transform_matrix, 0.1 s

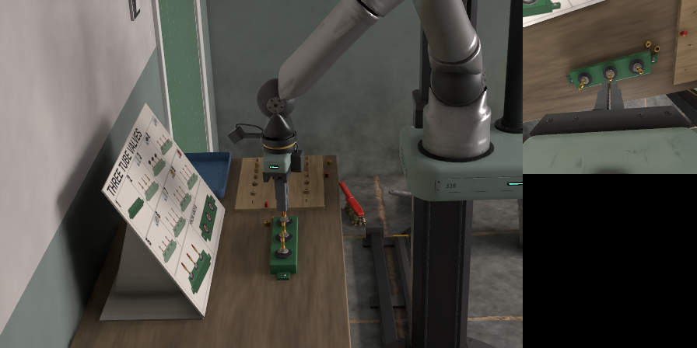R 276 -376 103, 0 0 -100, -99 16 0, 4. Base. Camera 1824 -294 893, -90 -7 -42, -5 100 -6
matrix: -0.157 -0.988 -0.002 0.276 -0.988 0.157 0.001 -0.376 -0.001 0.003 -1.000 0.103; gripper: 0.004
base: 0.000 0.000 0.000

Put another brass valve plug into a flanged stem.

matrix: -0.157 -0.988 0.001 0.276 -0.988 0.156 -0.011 -0.376 0.010 -0.003 -1.000 0.099; gripper: 0.000
